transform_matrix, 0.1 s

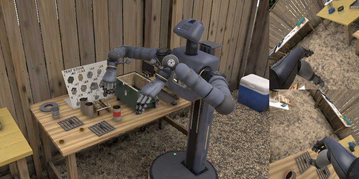R 473 -230 1004, -4 -1 -100, 73 68 -4, 29, tips 15 25 125, 21 68 126, 4 69 126, -13 69 122, -28 72 110. L 565 274 1175, 0 0 -100, -100 0 0, 96, tips 15 12 123, 21 -106 124, 4 -106 125, -13 -107 122, -28 -104 102. Base. Camera 1225 1169 1836, -49 -74 -46, -84 55 1
right matrix: -0.677 0.735 -0.041 0.473 0.735 0.678 -0.009 -0.230 0.021 -0.036 -0.999 1.004; gripper: 0.029; thumb: 0.015 0.025 0.125; index: 0.021 0.068 0.126; middle: 0.004 0.069 0.126; ring: -0.013 0.069 0.122; little: -0.028 0.072 0.110
left matrix: 0.001 -1.000 0.001 0.565 -1.000 -0.001 -0.002 0.274 0.002 -0.001 -1.000 1.175; gripper: 0.096; thumb: 0.015 0.012 0.123; index: 0.021 -0.106 0.124; middle: 0.004 -0.106 0.125; ring: -0.013 -0.107 0.122; little: -0.028 -0.104 0.102
base: 0.000 0.000 0.000

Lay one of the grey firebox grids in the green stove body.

right matrix: -0.674 0.737 -0.043 0.474 0.738 0.674 -0.008 -0.232 0.023 -0.037 -0.999 1.003; thumb: 0.015 0.024 0.125
left matrix: 0.001 -1.000 -0.001 0.567 -1.000 -0.001 -0.001 0.273 0.001 0.001 -1.000 1.174
base: 0.000 0.000 -0.065
